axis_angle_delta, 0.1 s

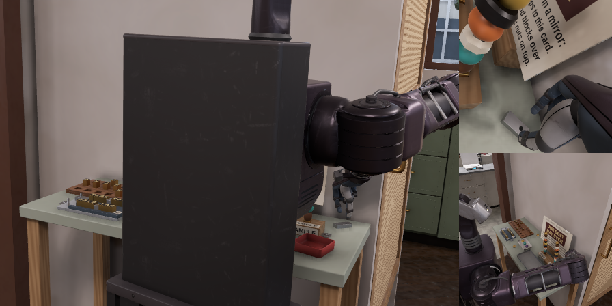R 576 28 43, 11 -9 -99, 64 77 0, 16, tips 13 19 105, 13 59 106, 5 36 62, -8 34 55, -18 33 50. Base. Camera -687 -382 462, 84 50 -21, 52 -85 5

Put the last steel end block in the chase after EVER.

position: 0.0 0.0 -0.1; rotation: -0.45 -0.89 -0.03 0.1; gripper: 1.6; thumb: 0.0 0.0 0.0; index: 0.0 0.0 0.0; middle: 0.0 0.0 0.0; ring: 0.0 0.0 0.0; little: 0.0 0.0 -0.1
base: 0.0 0.0 0.0
